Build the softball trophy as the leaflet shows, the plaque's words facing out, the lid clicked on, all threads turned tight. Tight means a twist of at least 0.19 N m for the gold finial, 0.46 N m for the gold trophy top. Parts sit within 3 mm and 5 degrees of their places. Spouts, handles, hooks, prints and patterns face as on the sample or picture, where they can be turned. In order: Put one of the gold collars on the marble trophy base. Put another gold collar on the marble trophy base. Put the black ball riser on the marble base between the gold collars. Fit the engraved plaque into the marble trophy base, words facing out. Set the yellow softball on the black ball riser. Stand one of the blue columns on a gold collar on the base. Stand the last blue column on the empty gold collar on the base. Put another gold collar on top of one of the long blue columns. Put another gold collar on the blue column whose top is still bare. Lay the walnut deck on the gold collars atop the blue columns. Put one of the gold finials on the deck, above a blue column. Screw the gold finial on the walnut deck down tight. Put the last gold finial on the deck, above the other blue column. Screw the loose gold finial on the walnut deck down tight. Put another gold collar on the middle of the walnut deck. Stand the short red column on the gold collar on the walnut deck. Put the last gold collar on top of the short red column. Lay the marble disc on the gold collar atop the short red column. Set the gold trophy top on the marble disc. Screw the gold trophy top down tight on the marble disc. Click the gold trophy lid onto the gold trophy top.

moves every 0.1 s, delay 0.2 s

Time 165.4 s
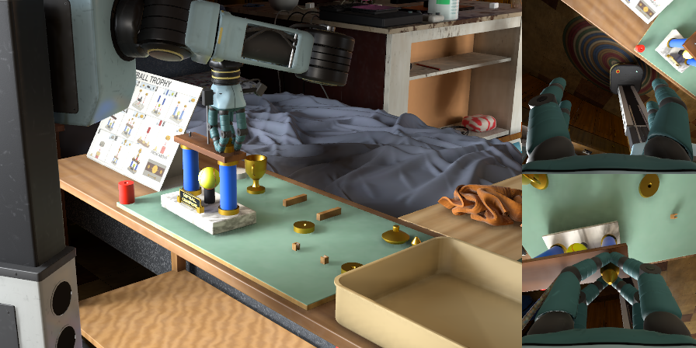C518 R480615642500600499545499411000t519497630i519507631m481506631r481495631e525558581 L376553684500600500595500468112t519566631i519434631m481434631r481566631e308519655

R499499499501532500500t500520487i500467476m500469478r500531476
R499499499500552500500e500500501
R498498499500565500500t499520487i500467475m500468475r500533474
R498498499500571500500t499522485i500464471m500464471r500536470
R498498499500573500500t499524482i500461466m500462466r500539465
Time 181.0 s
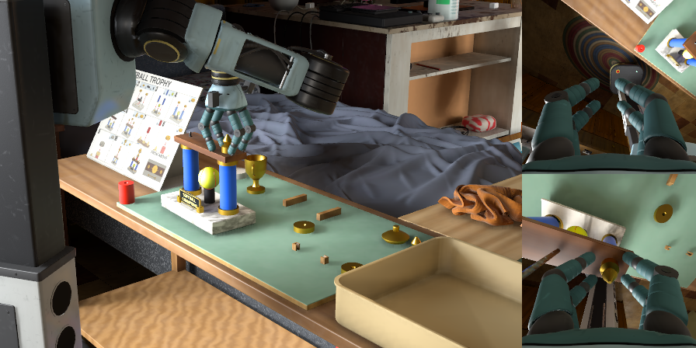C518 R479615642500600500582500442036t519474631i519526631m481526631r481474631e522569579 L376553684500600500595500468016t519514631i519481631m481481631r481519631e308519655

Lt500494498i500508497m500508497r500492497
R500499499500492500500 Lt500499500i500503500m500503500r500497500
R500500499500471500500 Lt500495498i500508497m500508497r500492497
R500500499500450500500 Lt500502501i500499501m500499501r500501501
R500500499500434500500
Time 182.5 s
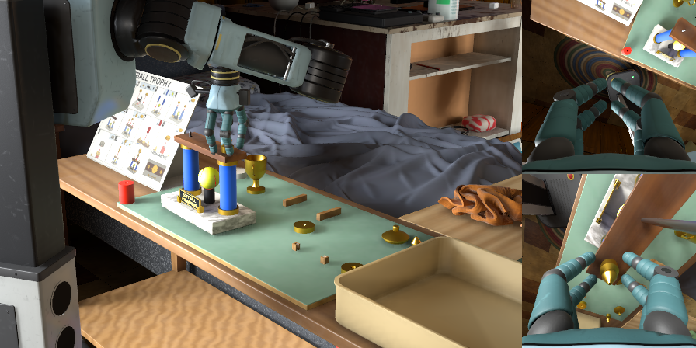C518 R479615642500600500528500596036t519474631i519526631m481526631r481474631e523564580 L385568676515599509585492448005t519511631i519490631m481490631r481511631e304525653

R500500499500422500500 L533550479506520482500e494520499
R499500499500422500500 L534550482505520481500
R500499501500431500500 L534551484504519481500
R503499505500452500500 L535552486503519481500
R505498509500473500500 L536553489502519481500
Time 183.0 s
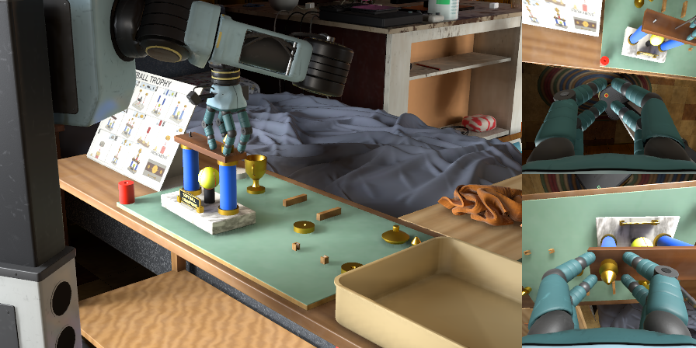C518 R479615642500600500433500575036t519474631i519526631m481526631r481474631e524562580 L398586669538592511566481427005t519511631i519490631m481490631r481511631e302533653

R506499511 L537554492501519480500
R506499510 L538555495500519480500
R504499507 L539556498499518480500e527528519
L540557501498518480500
L541558505497518481500
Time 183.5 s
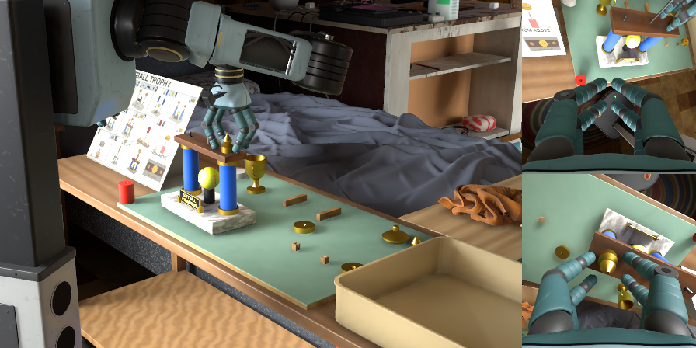C518 R481615646500600500413500549036t519474631i519526631m481526631r481474631e524561582 L413606665560580499540469414005t519511631i519490631m481490631r481511631e305542657

L543559509496517481500
L544559513495516482500
L543556514494515482500
L539550513493513484500
L533541510494510486500
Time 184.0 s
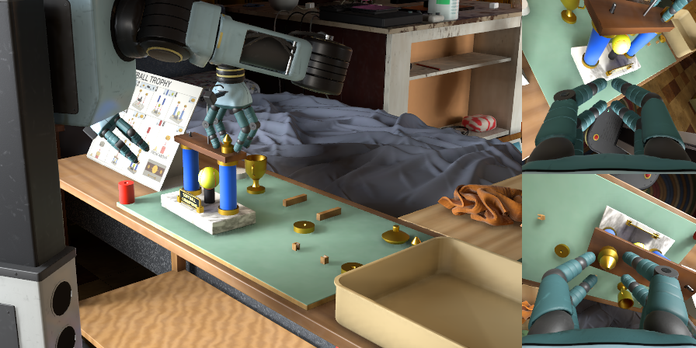C518 R482614646500600500413500549036t519474631i519526631m481526631r481474631e524561583 L429628667574564479510458410005t519511631i519490631m481490631r481511631e319558664

L526530506495506490500
L521522501497503494500
L517518497
L514516495
L509515496500500499500
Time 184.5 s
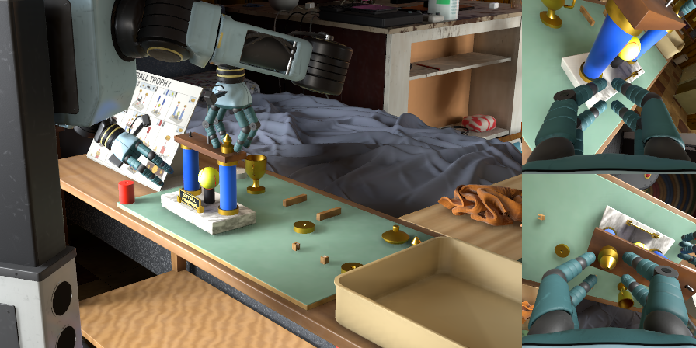C518 R482614646500600500413500549036t519474631i519526631m481526631r481474631e524561583 L441641670579550465493451413005t519511631i519490631m481490631r481511631e334579660

L505513497
hold
hold
hold
L499502498m500497501
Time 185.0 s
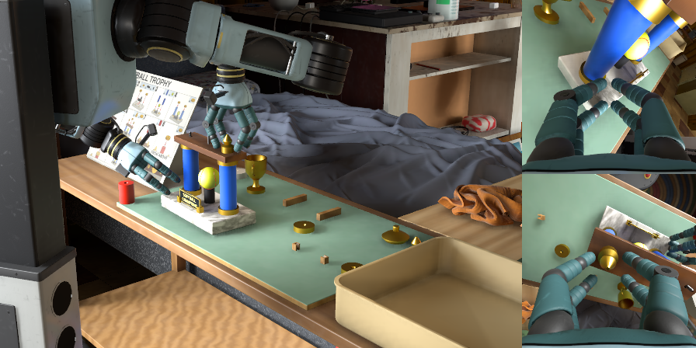C518 R482614646500600500413500549036t519474631i519526631m481526631r481474631e524561583 L444646670580549465492451413005t519511631i519490631m481491630r481511631e339583658

Lm500496502
Lm500495502
hold
Lm500494503
Lm500493503
R499499500
Lm500492503
hold
Lm500491503
hold
R500499499 Lm500490503
hold
R500500499 Lm500489504
R500501500
Lm500489504
hold
Lm500488504
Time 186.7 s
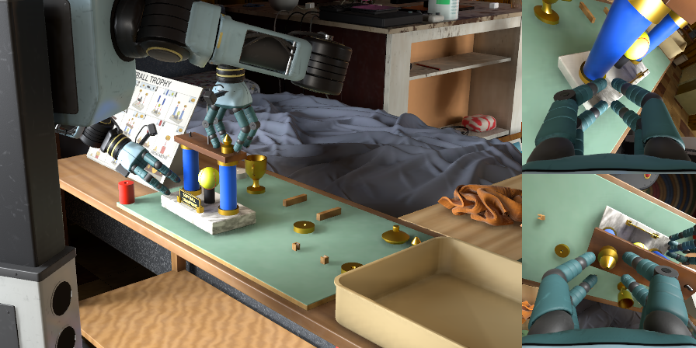C518 R482614646500600500413500549036t519474631i519526631m481526631r481474631e524562583 L444646670580550465492451413005t519511631i519490631m481491630r481511631e340583658

hold
Lm500487504
hold
Rt500504500i500496500m500497500r500503500
Rt500505500i500495500m500495500r500505500 Lm500487504
Rt500505500i500495500 Lm500486504
Rt500506500i500495500m500495500r500505500
Rt500501500i500495500m500495500r500505500
Ri500495500m500495500r500505500 Lm500485504
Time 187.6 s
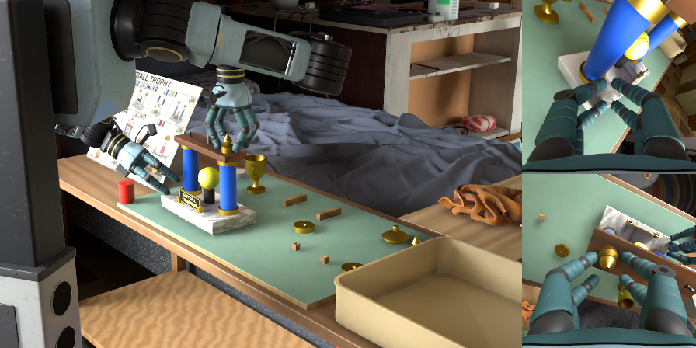C518 R482615647500600500413500549028t519478631i519522631m481522631r481478631e524562583 L444646670580550465492451413005t519511631i519490631m481491631r481511631e339583658

Ri500495500m500495500r500505500
Ri500501500m500495500r500505500
Rm500495500r500505500 Lm500484504
Rm500495500r500505500
Rm500495500r500505500
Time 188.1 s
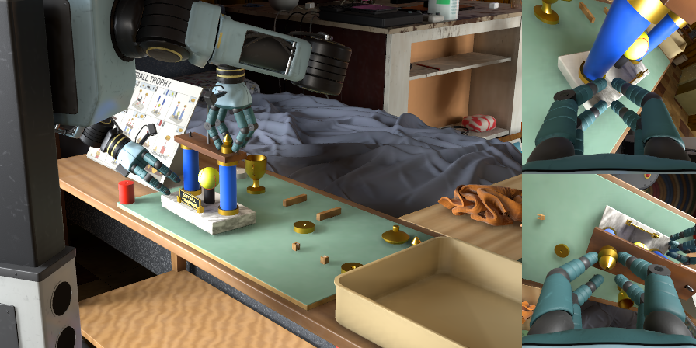C518 R482615647500600500413500549024t519479632i519518632m481515631r481485631e524562583 L444646670580550465492451413005t519511631i519490631m481490631r481511631e340583658

Rm500495500r500505500 Lm500484504
Rm500495500r500505500
Ri500499500m500495500r500505500 Lm500483504
Rt500504498i500495498m500496498r500504498
Rt500517493i500475489m500478487r500521487
